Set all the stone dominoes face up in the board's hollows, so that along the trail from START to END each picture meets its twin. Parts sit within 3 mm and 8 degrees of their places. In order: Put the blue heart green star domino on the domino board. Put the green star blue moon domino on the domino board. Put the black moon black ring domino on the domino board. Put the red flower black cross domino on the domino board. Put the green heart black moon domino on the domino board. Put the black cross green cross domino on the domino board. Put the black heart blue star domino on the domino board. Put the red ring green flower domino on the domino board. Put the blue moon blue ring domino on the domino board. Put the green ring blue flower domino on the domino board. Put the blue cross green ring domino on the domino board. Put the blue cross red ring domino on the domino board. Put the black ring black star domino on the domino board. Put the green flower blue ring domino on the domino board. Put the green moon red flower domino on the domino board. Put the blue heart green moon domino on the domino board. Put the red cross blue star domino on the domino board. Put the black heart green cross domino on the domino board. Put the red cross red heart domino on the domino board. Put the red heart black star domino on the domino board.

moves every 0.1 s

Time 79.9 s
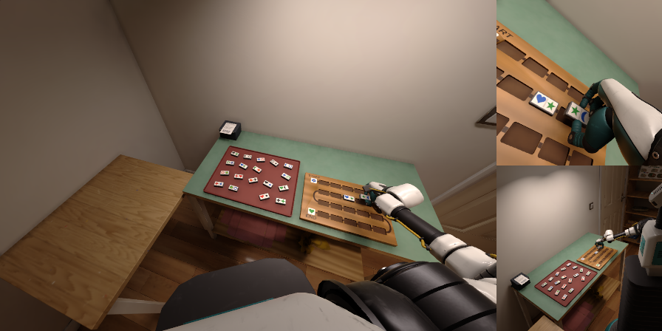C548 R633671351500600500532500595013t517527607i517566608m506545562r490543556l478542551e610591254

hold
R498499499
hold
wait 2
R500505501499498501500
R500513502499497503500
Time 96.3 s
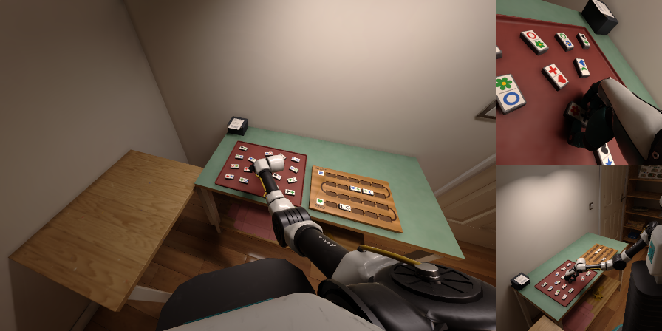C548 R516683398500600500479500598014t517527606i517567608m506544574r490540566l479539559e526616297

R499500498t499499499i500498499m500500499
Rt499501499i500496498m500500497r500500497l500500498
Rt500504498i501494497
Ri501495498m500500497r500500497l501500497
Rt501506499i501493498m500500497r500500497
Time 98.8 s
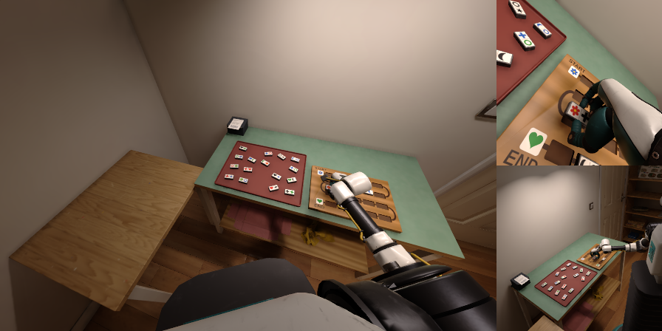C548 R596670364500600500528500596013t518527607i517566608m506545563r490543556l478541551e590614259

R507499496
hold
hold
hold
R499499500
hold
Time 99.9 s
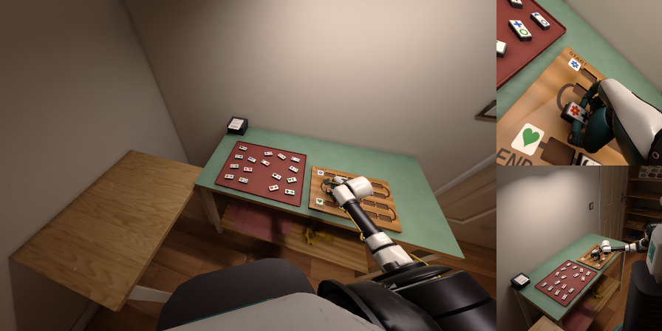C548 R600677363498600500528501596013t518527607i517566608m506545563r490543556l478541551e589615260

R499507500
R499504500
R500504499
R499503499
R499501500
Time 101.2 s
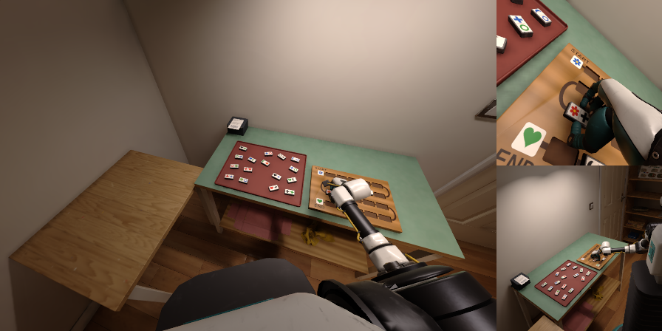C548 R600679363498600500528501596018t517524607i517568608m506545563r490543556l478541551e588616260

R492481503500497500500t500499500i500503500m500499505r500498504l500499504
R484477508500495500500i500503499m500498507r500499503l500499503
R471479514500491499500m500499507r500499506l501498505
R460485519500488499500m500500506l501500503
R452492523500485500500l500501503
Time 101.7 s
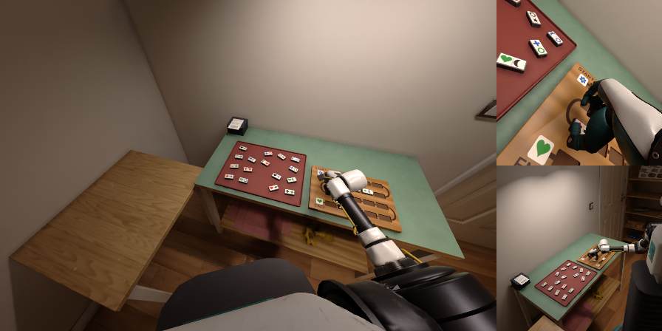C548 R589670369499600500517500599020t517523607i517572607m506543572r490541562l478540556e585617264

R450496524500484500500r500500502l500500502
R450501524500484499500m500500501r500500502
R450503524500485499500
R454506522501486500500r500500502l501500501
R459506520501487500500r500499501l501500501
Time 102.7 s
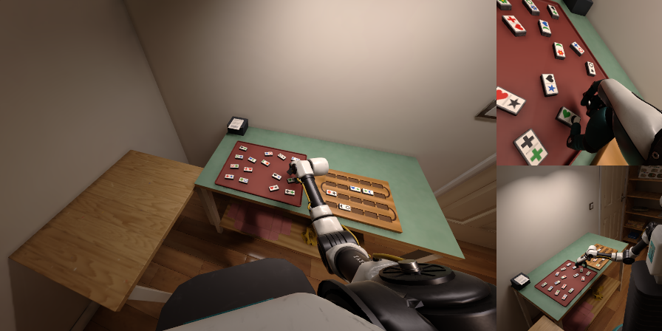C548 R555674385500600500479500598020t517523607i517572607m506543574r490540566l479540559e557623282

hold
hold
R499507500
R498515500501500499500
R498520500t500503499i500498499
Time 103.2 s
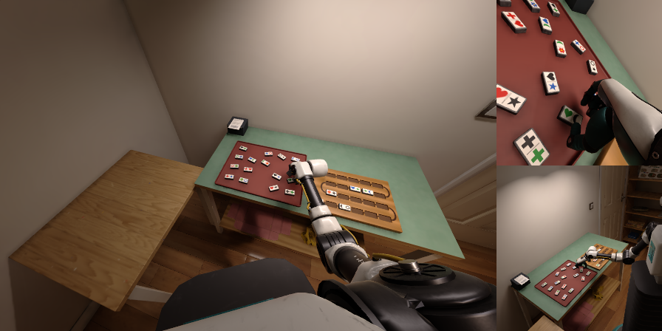C548 R555677385500600500479500598020t517523607i517572607m506543574r490540566l479540559e556624283

R498518499t500505500i500496500
R499513499i500496501
R499506499i500496501
R500501499t500497500i501495500
Ri500499499
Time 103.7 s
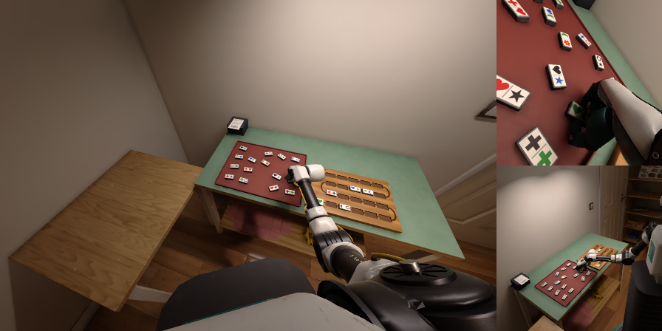C548 R555683386500600501479499598014t517526607i517567608m506543574r490540566l479540559e554624283

Rt500501499i500498499m500500499r500500499l500500499
R499499499t500505498i501496498m500500497r500500497l500500497
Rt500506498i501495498
Rt500505499i501494498m500500497r500500497l501500498
Rt501506499m500500497r500500497l501501498
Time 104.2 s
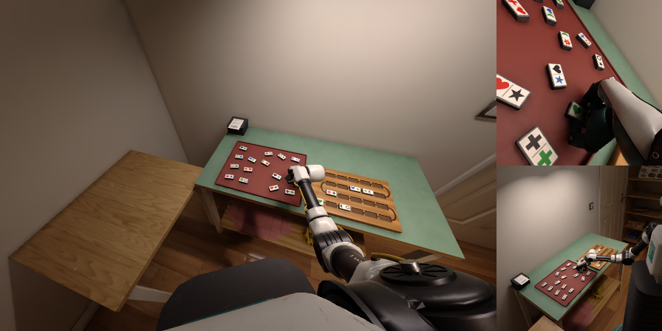C548 R555684385500600501479500598013t517526606i518566607m506543571r490540563l479540556e554624283

Rm500500497l501501498
R499497499t500505498m500500497r500500497l500500498
R499492499i501493497m500500497l500500498
R501485498m500500497r500501497l500500498
R506478493500503500500
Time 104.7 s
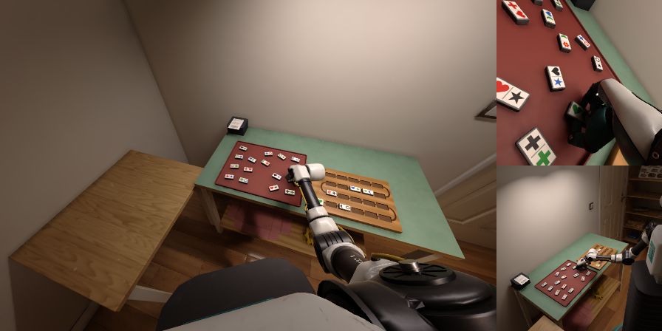C548 R555682385500600501479499598013t517527606i517566608m506543566r490540559l479540553e555624282

R514473486500506500500m500501498l500501498
R525471476500509500500
R534471467500512500500m500501498r499501499
R540480460499515500500
R543489458499517500500
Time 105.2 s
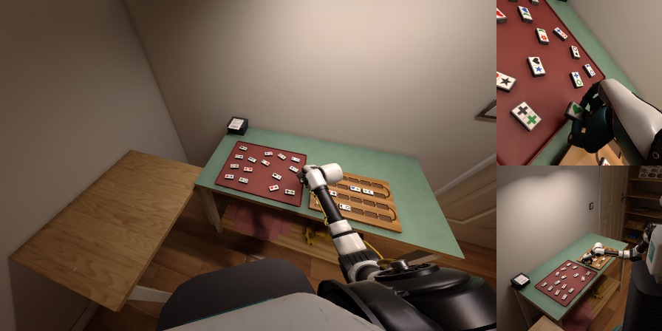C548 R569669372501600501497499600013t517527606i517566608m506545563r490541557l478541551e572624268

R543497458500517501500r500501499
R543500458500517501500
R540503460499516500500
R536504465499514500500
R526504474500510500500
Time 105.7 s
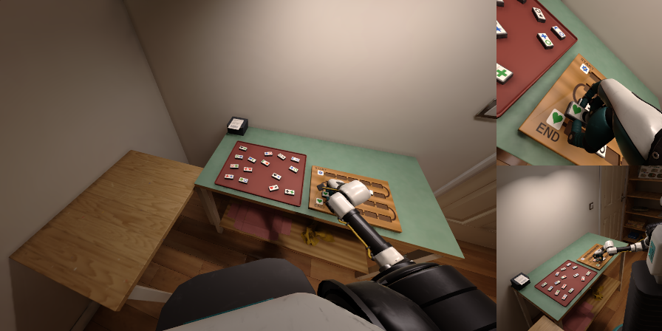C548 R590670352500600500526500597013t517527606i517566608m506545563r490542556l478541551e595611249

R517503484500507500500
R508501492
hold
hold
hold
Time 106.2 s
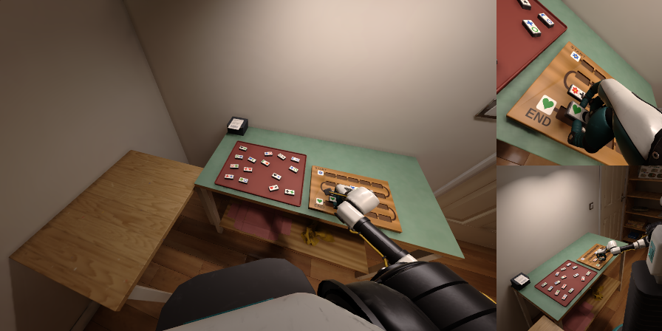C548 R595671348500600500531500595013t517527606i517566608m506545563r490542556l478541551e600606246

hold
hold
R498499501
R498500501
hold
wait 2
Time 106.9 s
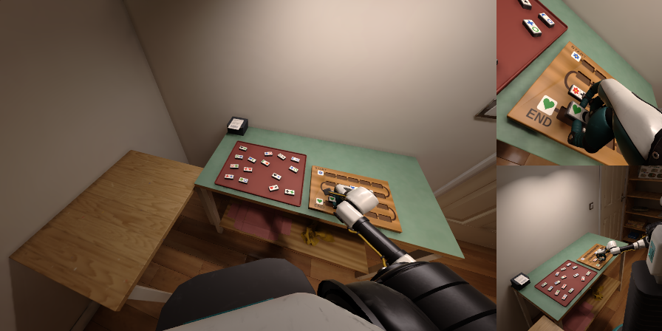C548 R595671348500600500531500595013t517527606i517566608m506545563r490542556l478541551e599607246

R499506501500499500500
R499514502500498500500
R499517502
R499514501
R499510500
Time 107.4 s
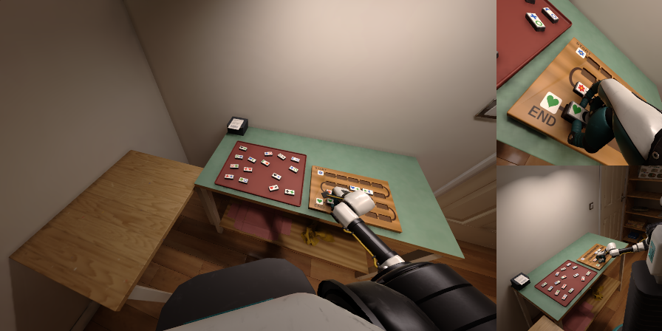C548 R595677348499600500530500595013t517527606i517566608m506545563r490542556l478541551e594612246

R499506500
R499505500
R499504500
hold
R499500500
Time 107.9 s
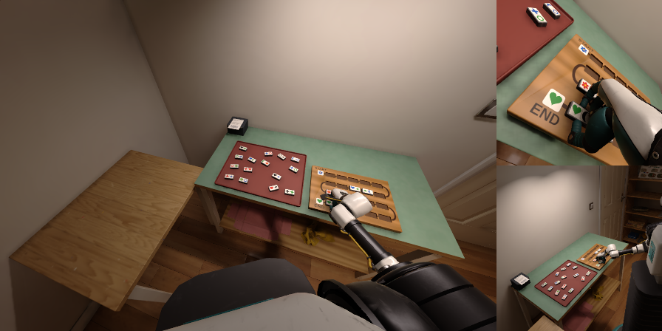C548 R595680349500600500530500595013t517527606i517566607m506545563r490542556l478541551e592614246

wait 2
R499499500t500502499i501496499
R499499500500500500500t500499500i500499500
R499498500t500498500i500502500
R499496500t500497500i500503500
R499492500
R498487501i499502500m500500501r500500501l500500501
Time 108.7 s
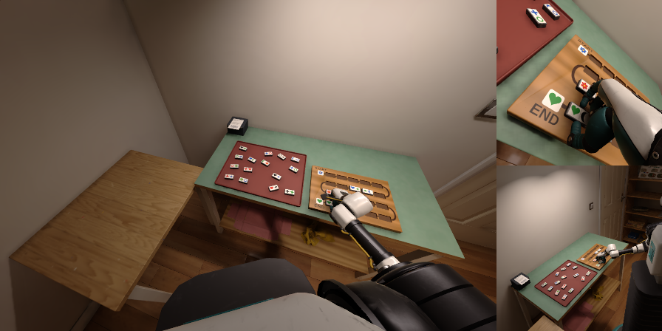C548 R595679348499600501530500595018t518524607i518568608m506545563r490542556l478541551e593613246

R491481503t499498500i499503500m500499505r500500503l500500503
R483478506500499500500m500498507r500499503l500499503
R470479512500498500500m500499507r500498507l501498505
R459485516500498500500m500500506r500499505l500499503
R451492519500497500500m500501504l500500503
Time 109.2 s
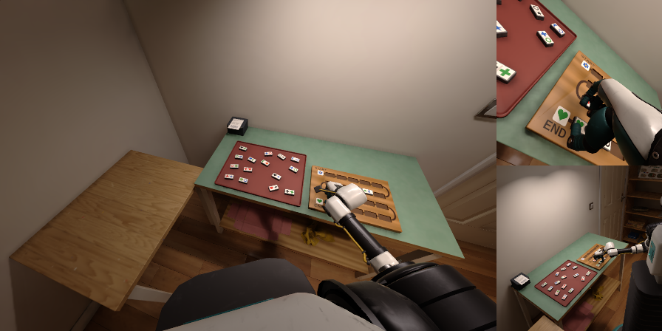C548 R584671353499600501528499596020t517522607i517571608m506543571r490540563l478540556e588617249

R448497520500497499500r500500502l500500502
R449501520499497499500m500500501r500500502
R449504519499497500500m500500501
R452506518500497500500r500500501l501500501
R458507516500497500500
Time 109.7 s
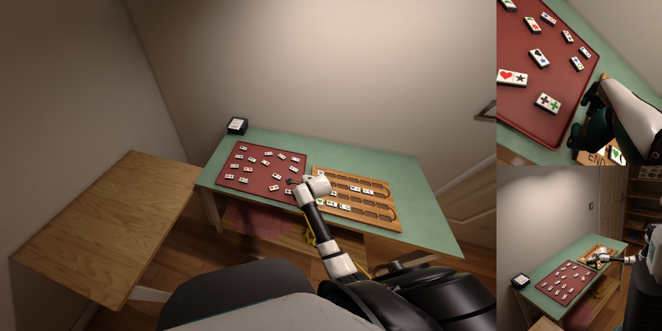C548 R559672362500600500523500597020t517522607i517571608m506544574r490540565l478540559e559631259

R469505512
R479504508l500499501
R490502503
R496500500
hold
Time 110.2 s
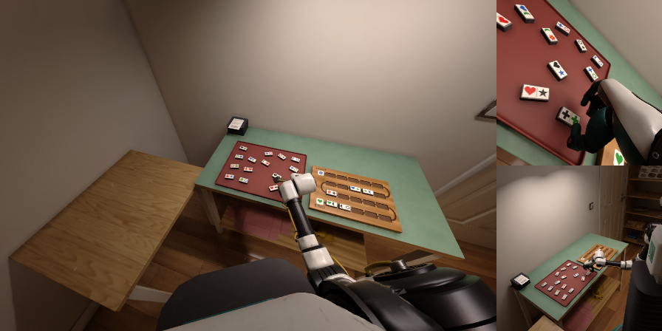C548 R550674366500600500521500598020t517522607i517571608m506544574r490540566l479539560e549632263

hold
hold
R499507500501499500500
R499515500t500501500
R499519499t500503499i500497499m500500499r500500499l500500499
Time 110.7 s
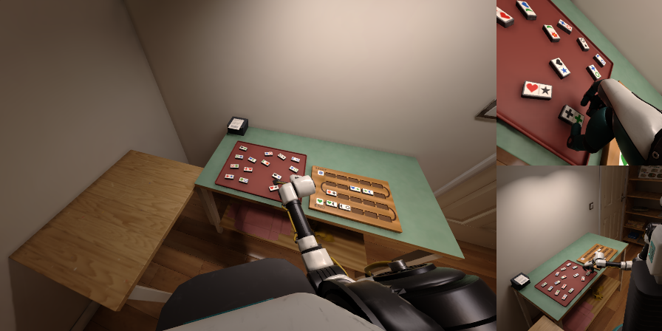C548 R549678366500600501520500598020t517523606i517571608m506544574r490540566l479539560e548632262

R499517500t501505500i501495500m499500500r500500501l501500500
R499513500r500500501
R499507500i500496500m500500501
Ri500495500
Rt499499499i500499499r500500499
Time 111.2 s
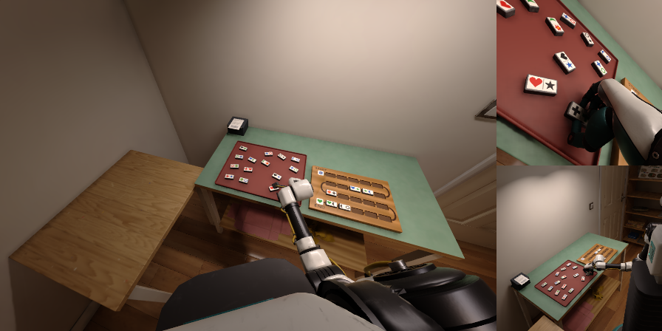C548 R549683367500600501520499598014t517526607i517566608m506544574r490540567l479539560e547632262

Rt500501499i501497499m500500498r500500498l500501498
Rt500505498i501495498m500500497r500500497l500500497
Rm500500497r500500497
Rt500506498i500494498m500500497r500500497l501500497
Ri501493498m500500497r500500497
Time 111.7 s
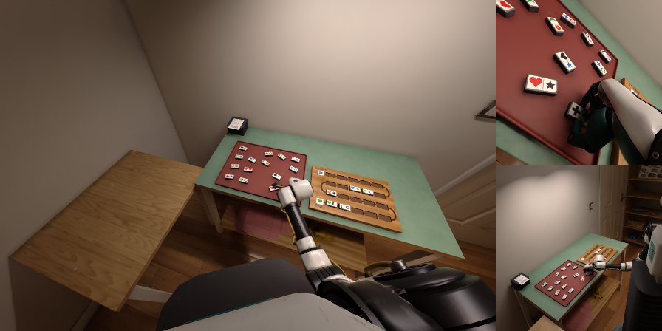C548 R549683366500600501520499598013t517527606i517566608m506544570r490540562l479539556e547632262

R499496499m500500497r500500497l501501498
R500489499m500500497r500500497l500500498
R504482499
R512477499m500500497r500501497l500500498
R525473496500501500500
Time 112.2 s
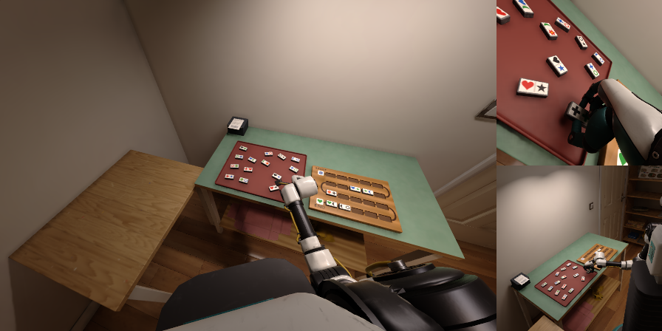C548 R553676366500600501520499598013t517527607i518566608m506544566r491541558l479540553e550632262

R539471495500502500500i501493497m500500497l500501498
R549475493500503500500
R554485493499503500500m500501498r499501499l500501499
R557492492499503500500
R557496492500503500500
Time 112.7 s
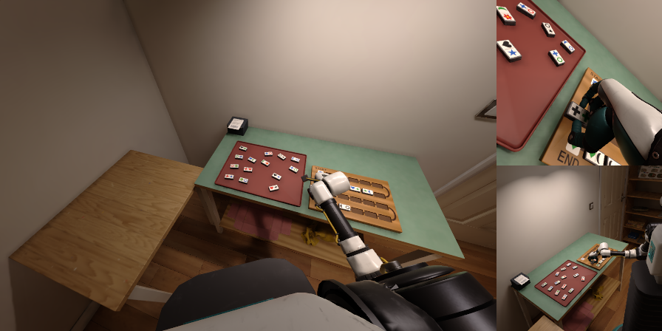C548 R579668363500600500525500597013t517527607i517566608m506545563r490542557l478541551e576624259

R557498492500503499500r500501499l500501500
R556500493500503499500
R555502493
R551504493500502500500
R542503494500502500500
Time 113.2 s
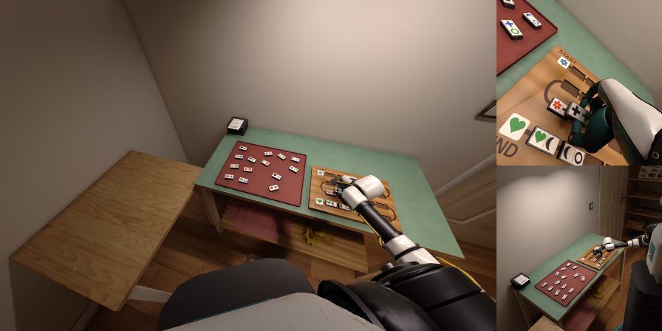C548 R607670359500600500529500596013t517527607i517566608m506545563r490542556l478542551e598608256

R529502496500502500500
R516501498
hold
hold
R499498500
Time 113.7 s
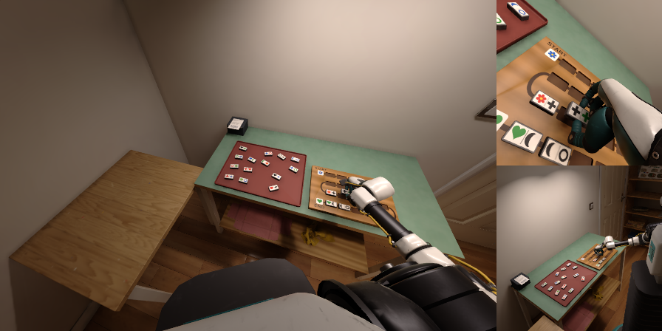C548 R613671358500600500531500595013t517527607i517566608m506545563r490542556l478542551e601604256

hold
R499500500
R498506500501500500500
R498513501502499501500
R498515501502499501500
R499513501
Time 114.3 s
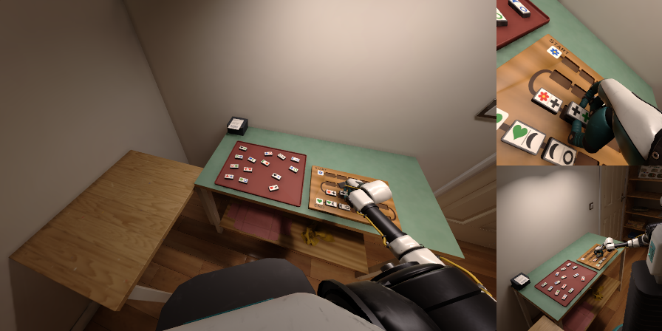C548 R613676359499600502530499595013t517527607i517566608m506545563r490542556l478542551e598607257

R499509500
R499506499
R499504500
R499503500
R499502500
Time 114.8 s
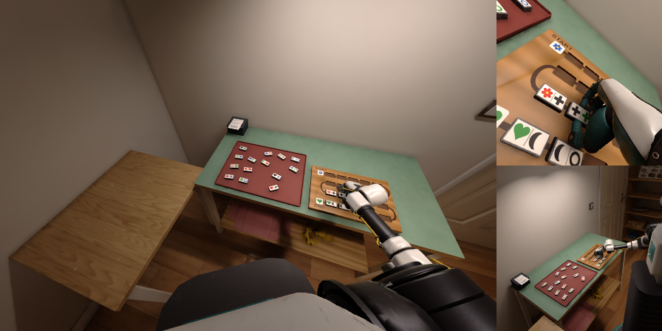C548 R613680359499600502530498595013t517527607i517566608m506545563r490542556l478542551e595610257

hold
R499499499
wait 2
Rt500503499i500496498
R499498499t499500500i500499500
R499497499t500498500i500502500
R499496500t500496500i500503500
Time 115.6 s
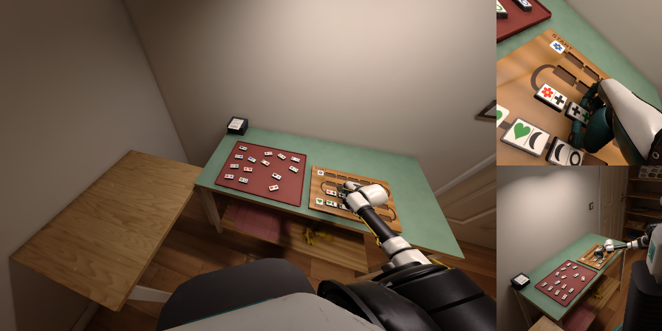C548 R613680359499600502530498595014t517527607i517567608m506545563r490542556l478542551e595610257

R499492500t500497500
R497486500t500499500i500501500
R490481503500501500500t500498500i500503500m500499502r500499502l500499501
R480478508500502500500m500499506r500499504l501498503
R465481514500503500500m500498507l501498505
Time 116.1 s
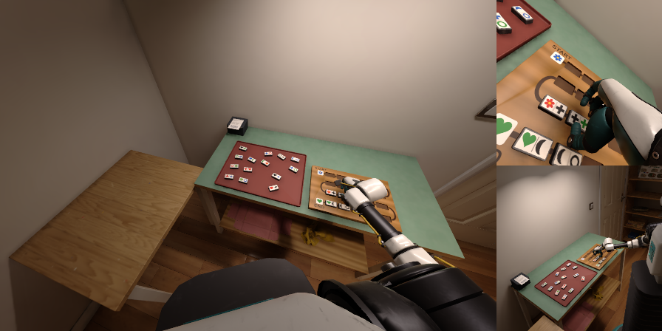C548 R608672361499600502532498595020t517523606i517571608m506543567r490541559l478540553e597608257

R453486519500505500500m500499507r500499506l500500504
R445491523499506500500i499500500m500500505l500500503
R441495525499506499500m500501504r500499505
R440497525499506499500r500500502l500500502
R439499525500506500500r500500502
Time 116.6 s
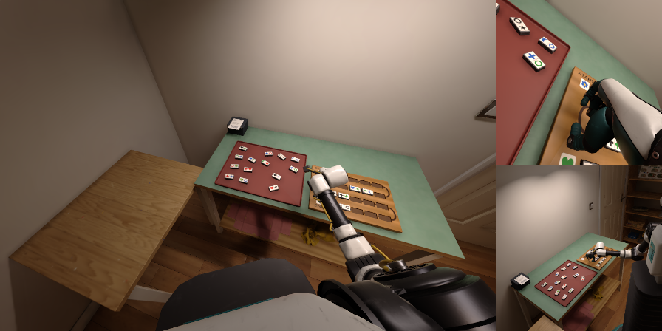C548 R580670373499600501542499591020t517522606i517572608m506543574r490540565l478540558e573623267

R440500525500506500500
R440502524499506499500l501500501
R440503524499506499500
R440505523500506500500
R446505522500506500500l500499501
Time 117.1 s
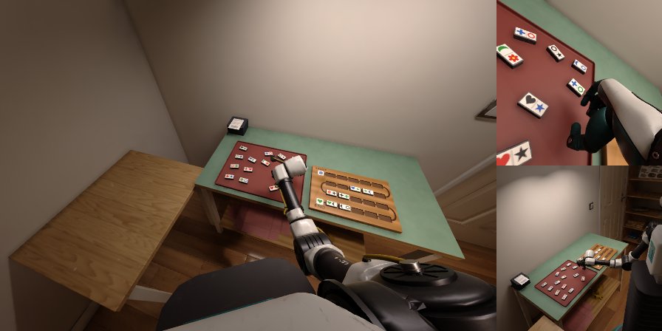C548 R550672385500600500551500586020t517522606i517572608m506544574r490540566l479540559e541626282

R450505520500506500500
R463504515
R475503508500502500500
R489500503
R495499500501501500500
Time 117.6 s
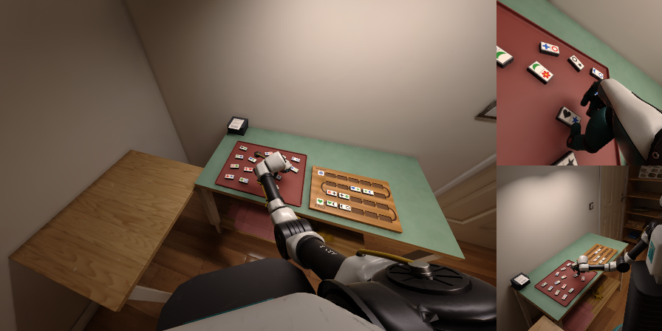C548 R536674391500600500556500583020t517522606i517572608m506544574r490540566l479539560e528621290

hold
hold
R500498499
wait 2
R501498498
hold
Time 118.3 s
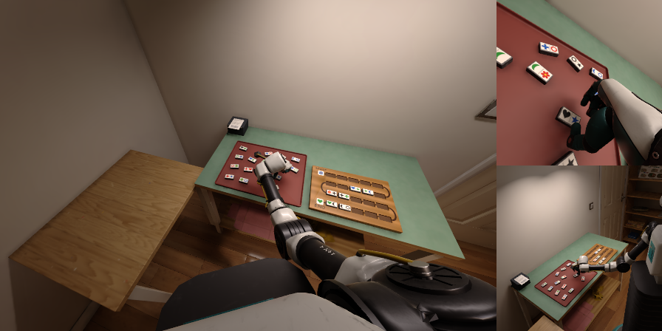C548 R536674391500600500556500583020t517522606i517572608m506544574r490540566l479539560e528621290

hold
hold
R499506500
R498514500t499501500i500499500
R498519500t500503499i501497499m500500499r500500499l500500499
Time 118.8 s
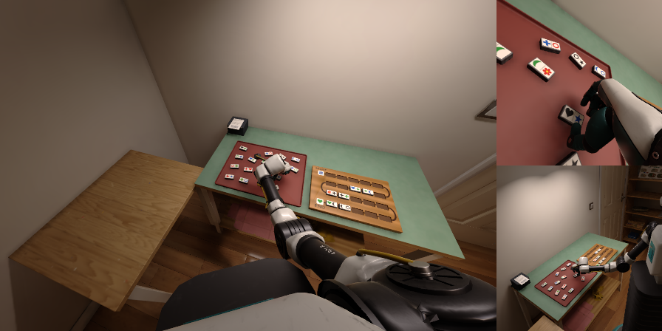C548 R536678391500600500556500583019t517523606i517571608m506544574r490540566l478539560e528621290

R498517500t500505500i500495500m500500501r499500500l501500500
R499512499i501495500r499500500
R500506499500500500500i500495500m500500501r500500501
Rt500497500i501495500r501500500
Rt500499499i500498499m500500499
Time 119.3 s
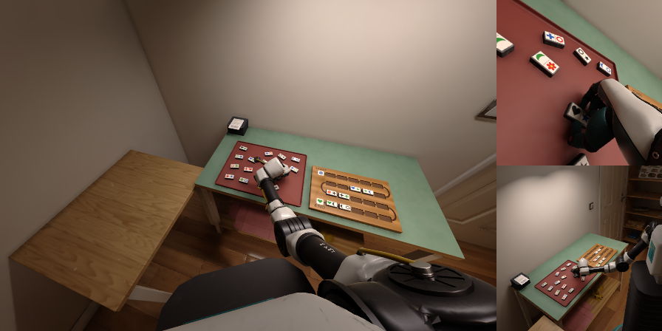C548 R536683392500600500556500583014t517525606i518565608m506543575r490540566l479539560e528620292

R499500498t500503498i500497498m500500497r500500497l500500498
R499500498t501507498i501496498l500500497
Rm500500497r500500497l501500497
Rt500504499m500500497r500500497l501501497
Rm500500497r500500497
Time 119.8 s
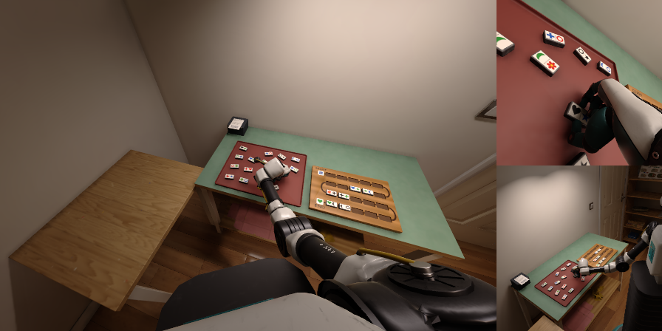C548 R536683391500600500556500583013t517527606i518566608m506544570r490540562l479540556e528620292

R499496499m500500497r500500497l500500498
R499490499m500500497r500500497l500500498
R504482498
R513476494500499500500t501506497i501492497m500500497r500501497l500501498
R527473488500498500500
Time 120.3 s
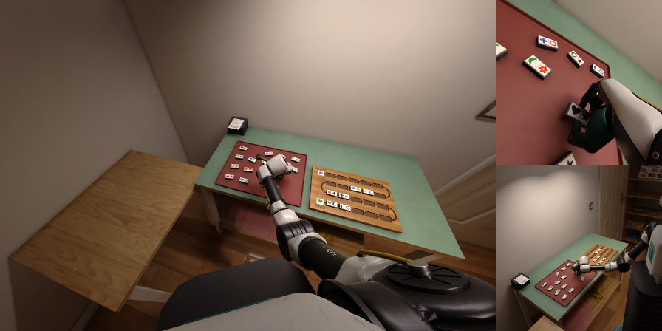C548 R540676390500600500555500583013t518527606i518566608m506544565r491540558l479540552e530621289

R541473482500497500500
R553477478500496499500t500506498m500501498r499501499l500501499
R559485476500495500500
R559492476500495500500
R560494475500495500500r500502499
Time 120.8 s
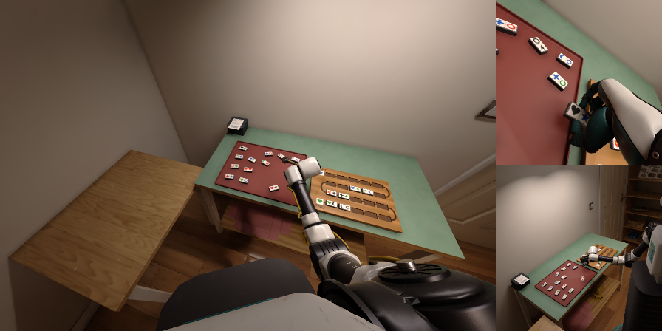C548 R567669379500600500549500587013t518527607i518565608m506545563r490542557l478541551e552627278

R560495475500495500500
R560496475500496500500
R560497475500496500500
R561498475500495500500
R561499475500495500500
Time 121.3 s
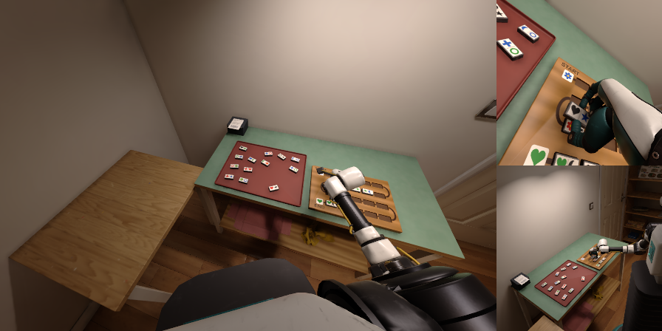C548 R599668366500600500541500591013t518527607i518565608m506545563r490543556l478541551e584618264

R560500475500496500500
R561500475500496500500
R560501476500496500500
R558502476500496500500
R553502478500496500500
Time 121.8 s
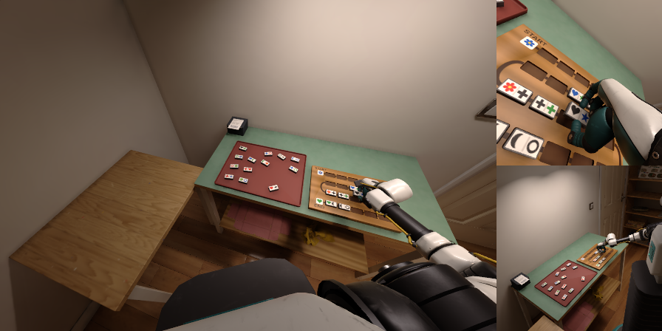C548 R629670354499600500534500594013t518527607i518565608m506545563r490543556l478541551e607596256

R545501482500496499500
R530500487
R517500492
R507499496
hold
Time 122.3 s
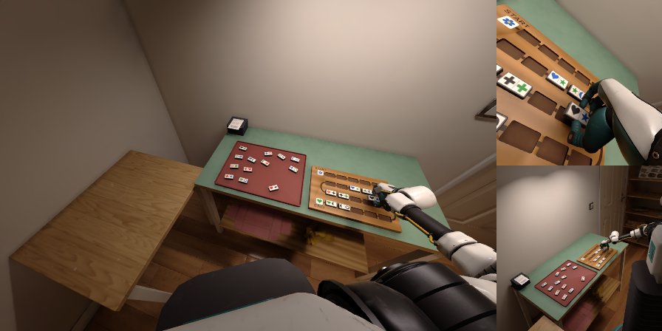C548 R642671350500600500531500595013t518527607i518565608m506545563r490543556l478541551e611589256

R498498499
hold
R498498499500499500500
R498502500499498501500t499506497
R497506501499497503500
R496509502499498503500
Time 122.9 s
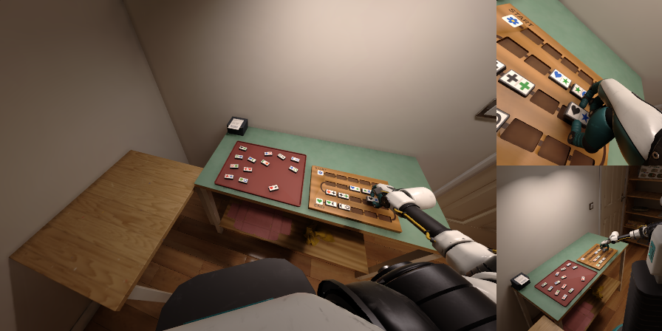C548 R641673350497600499528502596013t518527607i518566608m506545563r490543556l478541551e610591257

R497510502499498502500
R497509500
R497507500
R498505499
R499504500
